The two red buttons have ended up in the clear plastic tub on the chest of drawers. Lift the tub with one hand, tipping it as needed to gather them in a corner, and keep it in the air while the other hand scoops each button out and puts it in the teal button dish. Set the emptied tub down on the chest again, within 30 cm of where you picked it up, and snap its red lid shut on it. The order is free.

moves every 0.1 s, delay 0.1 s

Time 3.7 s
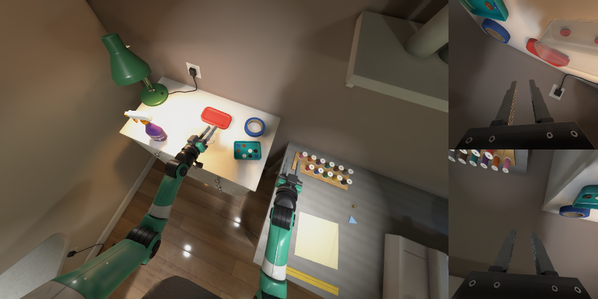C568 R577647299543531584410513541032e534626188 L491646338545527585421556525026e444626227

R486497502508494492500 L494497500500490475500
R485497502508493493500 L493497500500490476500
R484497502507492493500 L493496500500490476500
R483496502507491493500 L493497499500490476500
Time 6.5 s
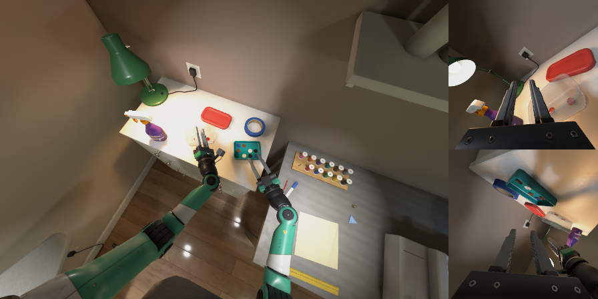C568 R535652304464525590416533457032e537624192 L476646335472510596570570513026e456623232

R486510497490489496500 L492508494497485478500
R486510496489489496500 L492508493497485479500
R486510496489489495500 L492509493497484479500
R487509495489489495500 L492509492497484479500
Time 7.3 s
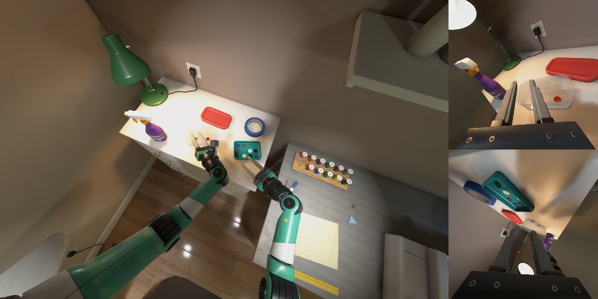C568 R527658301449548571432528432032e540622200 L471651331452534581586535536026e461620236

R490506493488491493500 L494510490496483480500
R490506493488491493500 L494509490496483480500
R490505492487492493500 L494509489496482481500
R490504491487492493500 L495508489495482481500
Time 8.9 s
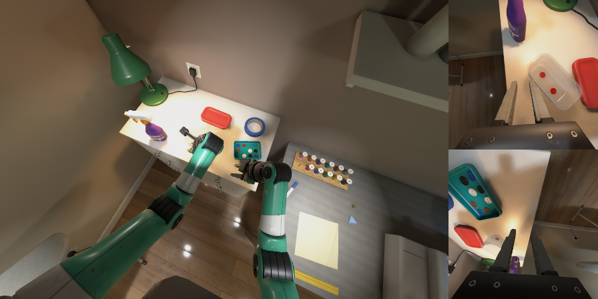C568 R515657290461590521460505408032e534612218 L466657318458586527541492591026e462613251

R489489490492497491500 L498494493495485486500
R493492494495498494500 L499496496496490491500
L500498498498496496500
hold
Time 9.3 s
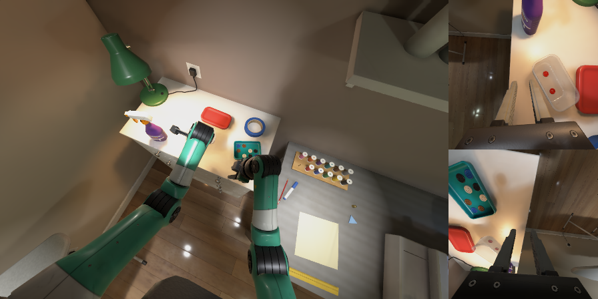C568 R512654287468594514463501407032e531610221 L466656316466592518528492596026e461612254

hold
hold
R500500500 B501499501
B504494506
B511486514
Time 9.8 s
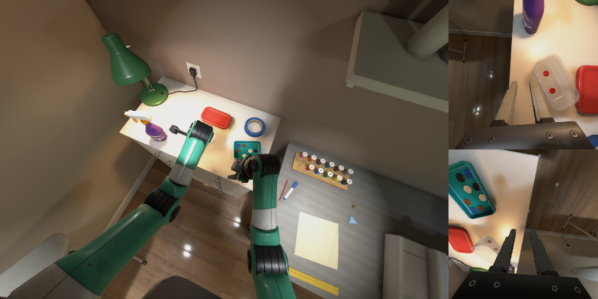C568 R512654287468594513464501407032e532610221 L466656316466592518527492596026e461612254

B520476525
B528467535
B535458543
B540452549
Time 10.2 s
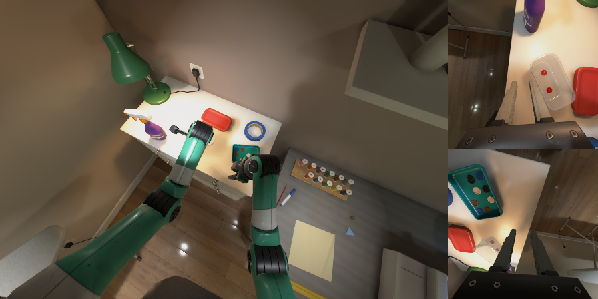C569 R507657286468594512467501406032e529613221 L460658313466592517524492597026e457614251

B544448554
B546447557
B547447557
B546448555
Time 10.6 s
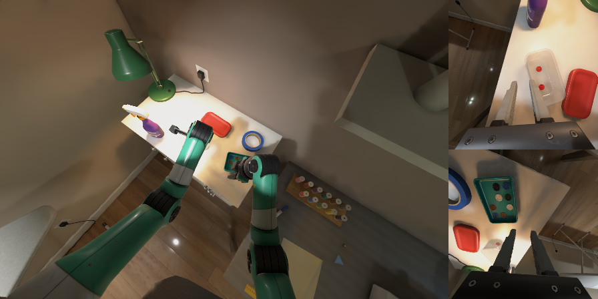C569 R513656288468594512468501405032e535611223 L466657315466592516523491597026e463613253

B542451551
B537457546
B530464538
B523472530
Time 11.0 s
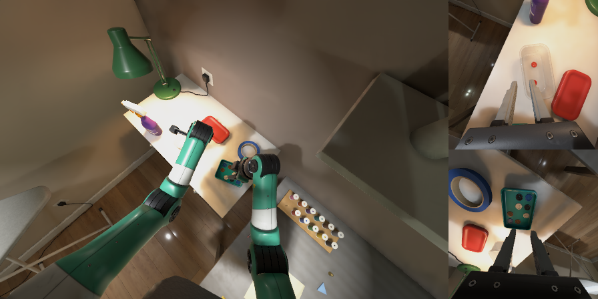C569 R508657287468594512467501406032e530613222 L461659314466592517524491597026e458615251

B515481519
B507491509
hold
hold
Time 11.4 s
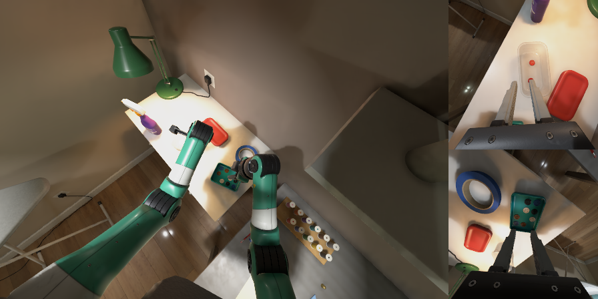C569 R503656282468594513465501406032e523612217 L456658310466592517526492596026e452614248

hold
hold
hold
L499516500
L498531500
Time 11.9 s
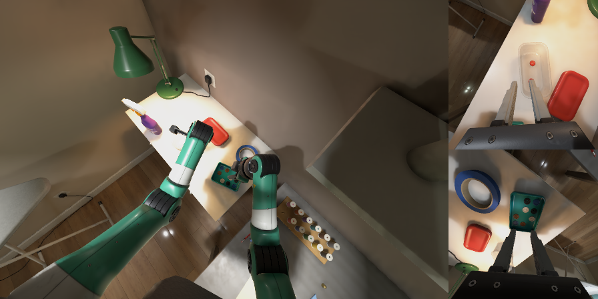C569 R503656282468594513465501406032e523612217 L456658311466592518526491596026e452614248

L497540500
L498537500
L499531500
L500526500
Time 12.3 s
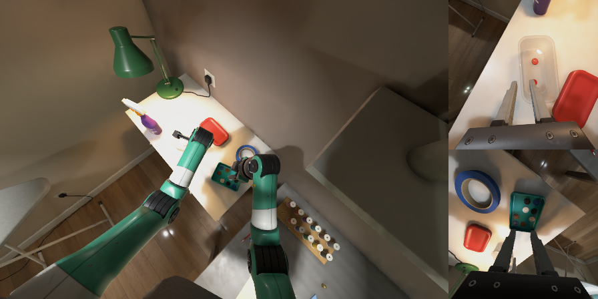C569 R503656282468594513465501406032e523612217 L456670311466592517526492596026e451615247

L500519499
hold
hold
hold
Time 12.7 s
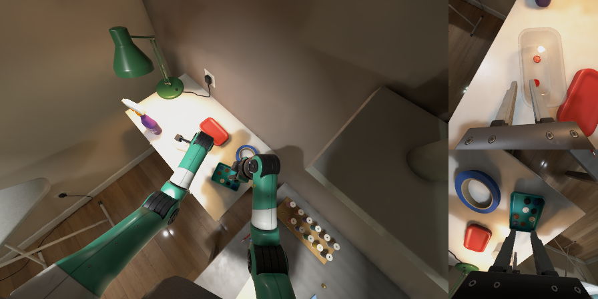C569 R503656282468594513465501406032e523612217 L456674310466592517526492596026e451615246

hold
L500500500500501500474
hold
hold
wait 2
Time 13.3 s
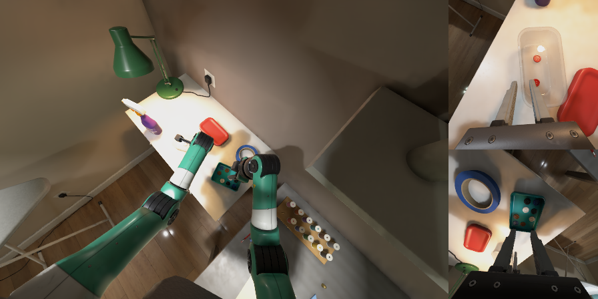C569 R503656282468594513465501406032e523612217 L456674310466592518527492596026e450616246

hold
hold
hold
L500498500
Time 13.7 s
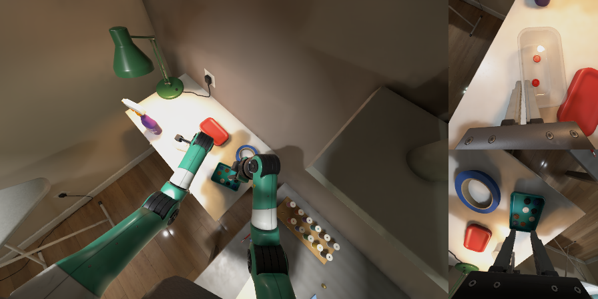C569 R503656282468594513465501406032e523612217 L456674310466592518527491596006e450616246

L500488500
L500477499
L501469495500505500500
L501469488500511501500
L501477481500517502500
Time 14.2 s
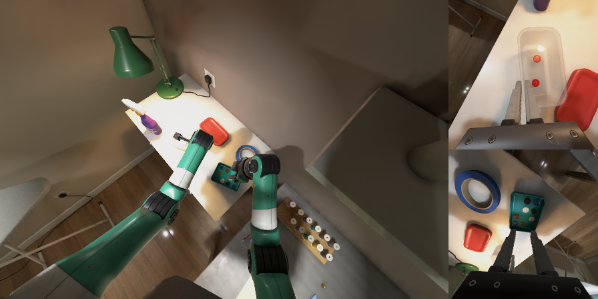C569 R503656282468594513465501406032e523612217 L456668310467592518529491595006e450616245

L501485477500521503500
L501493475500522503500
L501497475500522503500
L501499476499522503500
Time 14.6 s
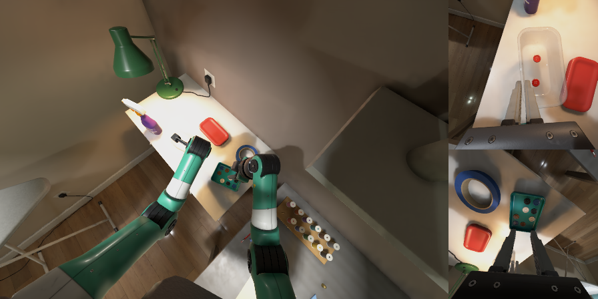C569 R503656282468594513465501406032e523612217 L456663303469592526549492587006e447622236

L501499476499522503500
L502499477500521502500
L502500476500521502500
L502500476500521502500
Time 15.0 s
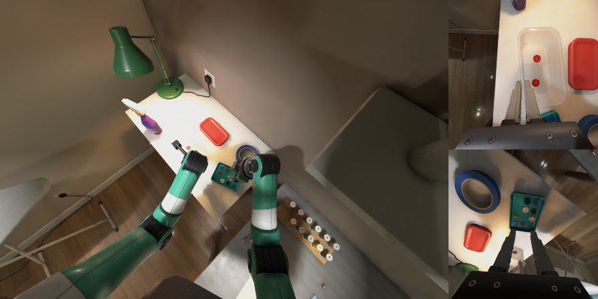C569 R503656282468594513465501406032e523612217 L457663295474591532568494573006e443626227

R498499500500499500500 L502500476500521502500
R490494496501492500500 L502500476500521502500
R481489493502485500500 L502500477500521502500
R473485490503478500500 L502499477500521502500
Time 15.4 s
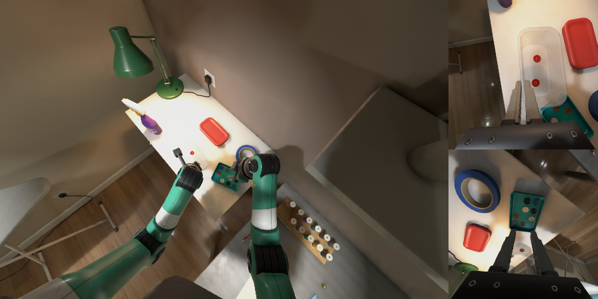C569 R502655282468594512468501405032e522612217 L458663288480590537583496555006e438628218

R469483488503476500500 L502499476500521502500
R468484488503475500500 L502499476500521502500
R468487487503474500500 L502500476500521503500
R468492487503474500500 L502500476500521503500
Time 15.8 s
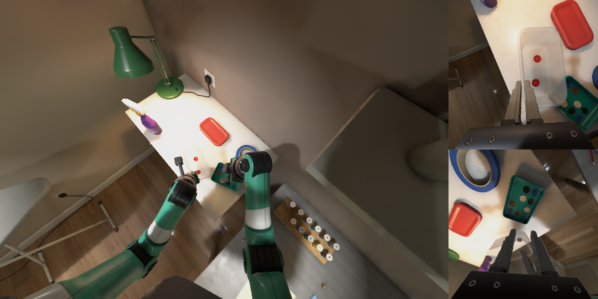C569 R492650278466594507493505400032e518610218 L458663280487590541594498535006e433629210

R468496487503474500500 L502500476500521502500
R468502487503475500500 L503500475500521502500
R468507487503475500500 L502500476500520502500
R469511488503475500500 L502499483500515501500
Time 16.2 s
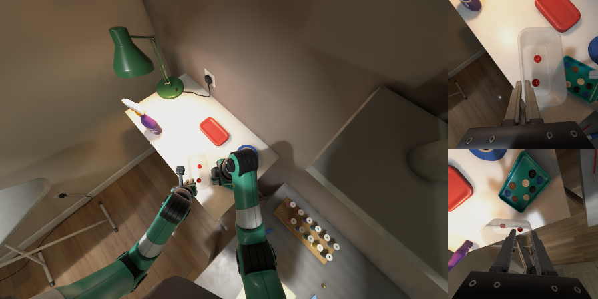C569 R482649274465594500521508402032e513609219 L459663273494590544599501513006e427629203

R470512489503476500500
R478510492502482500500
L500500499
hold
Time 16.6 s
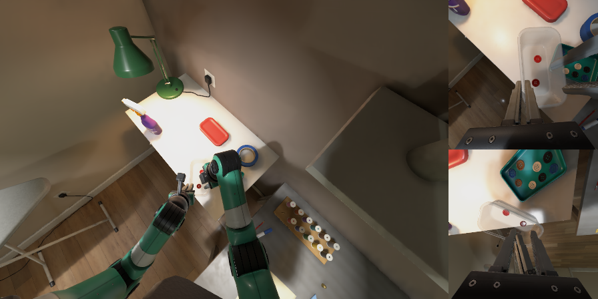C569 R474653271466594495543511411032e510609219 L459662269498590544600501503006e425629201

hold
hold
R496510499501499499500
R492521498501498499500
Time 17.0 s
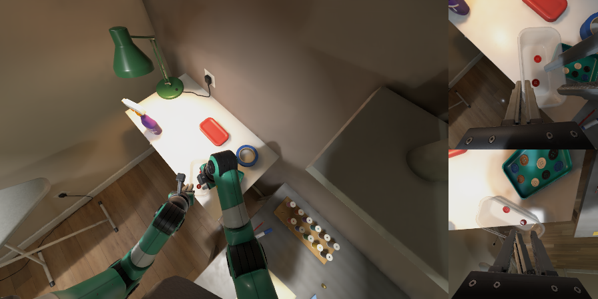C569 R473653271466594494545511411032e509609219 L459663269498590544600501503006e425629200

R489531497
R488534497
R489534498
R489532497
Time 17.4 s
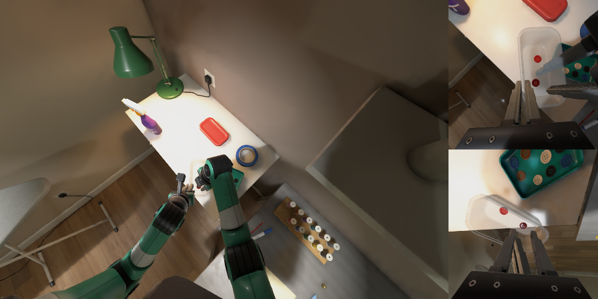C569 R470663270467594494547511412032e508610217 L459663269498590544600501503006e425629200

R491527498501500500500
R493520499
R496512500
R497506500
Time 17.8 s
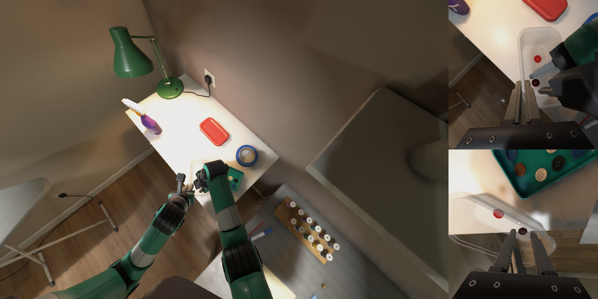C569 R467671269467594494547511412032e507610216 L459663269498590544600501503006e425629200

hold
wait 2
R500500500
R500500500500500500469
hold
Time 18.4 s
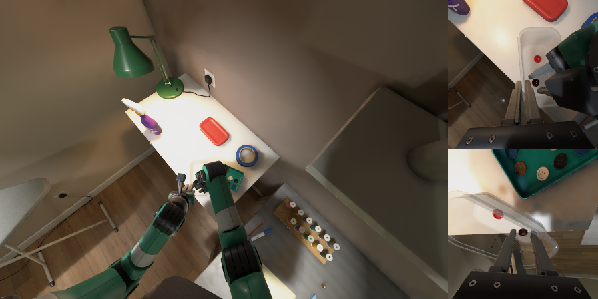C569 R467671269467594495547512412032e507610216 L459663269497590544600502503006e425629200

hold
hold
hold
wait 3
R505485501
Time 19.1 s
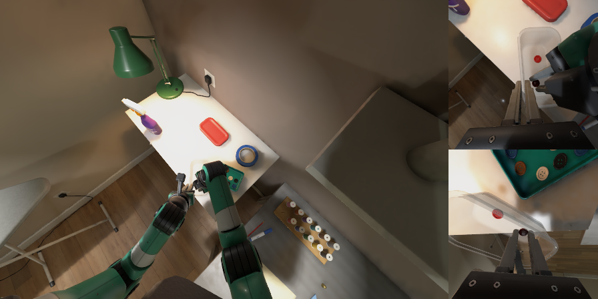C569 R467671269467594495547512412021e507610216 L459663269498590544600501503006e425629200

R511469502
R517455503
R520452504499502500500
R523460507498509500500
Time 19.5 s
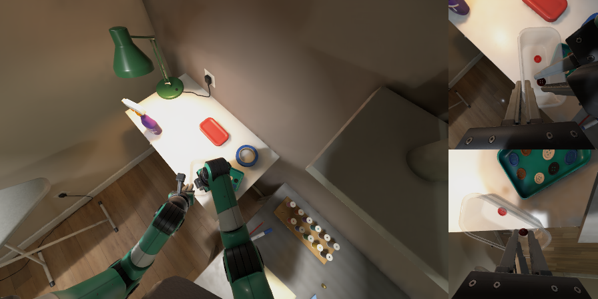C569 R471660270467594495546512412021e508610217 L459663269498590544600501503006e425629200

R525471510497516500500
R527483512497522500500
R527490513497524501500
R527495513497525501500
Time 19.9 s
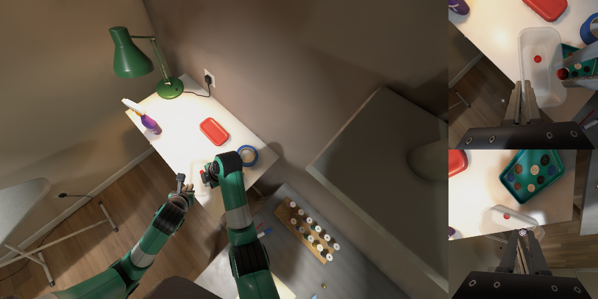C569 R479652273466594499529510405021e512610218 L459663269498590544600501503006e425629200

R527499513496526501500
R527503514496526500500
R527508514496526500500
R527517514497526500500
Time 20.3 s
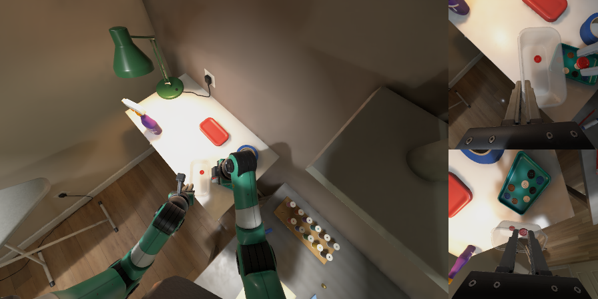C569 R487653278466594505501505400021e516610218 L459663269498590544600501503006e425629200

R527527513497526500500
R528542513497526500500
R526551512497524500500
R520542509498518500500
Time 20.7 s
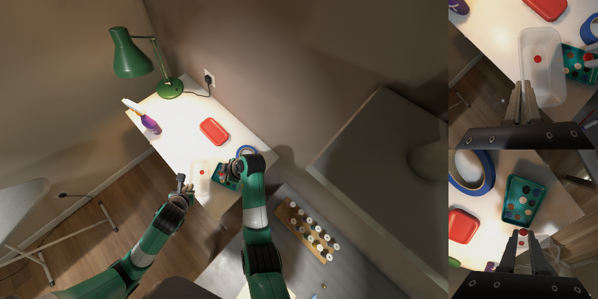C569 R495663282467594510474501403021e520612217 L459663269498590544600501503006e425629200

hold
R505510503
R501503501
hold
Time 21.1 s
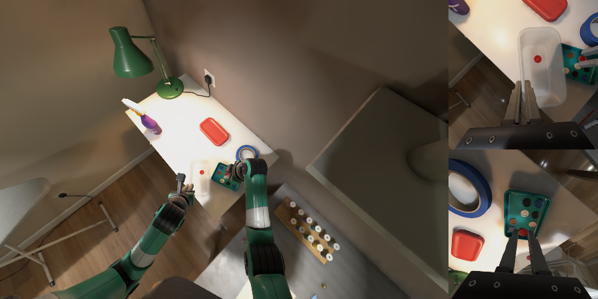C569 R498670283469594513465501406021e521612216 L459663269498590544600501503006e425629200

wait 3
R499500500
hold
hold
R498513501
R496525502
R496531501
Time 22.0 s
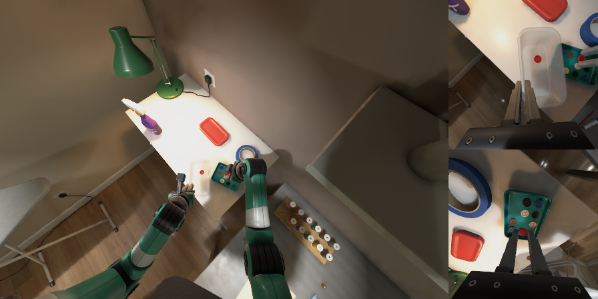C569 R498671283469594512465501406021e520612216 L459663269498590544600501503006e425629200

R497527501
hold
R500508500
hold
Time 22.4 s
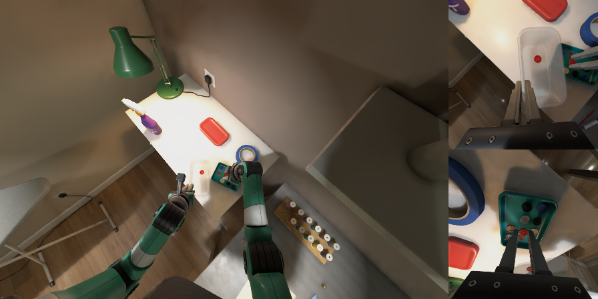C569 R497679284468594513465501406021e520612217 L459663269498590544600501503006e425629200

hold
hold
hold
R500500500500500500510
R500500500500500500506
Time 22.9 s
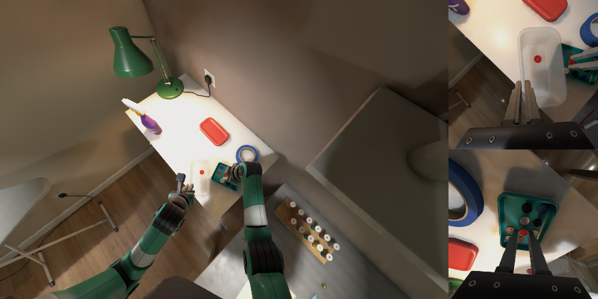C569 R497680284469594513465501406021e520612217 L459663269498590544600501503006e425629200

hold
hold
R500492500
R500478501
